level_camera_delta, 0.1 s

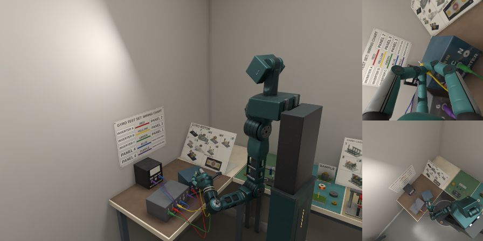R 65 716 1146, -30 14 95, -6 99 -16, 0, tips 0 1 143, 10 6 150, -10 6 150. Base. Camera 867, -1 31 95, 100 4 0

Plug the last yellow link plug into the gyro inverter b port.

R504500493495499496527t500511492i465483467m535483468 B500500500
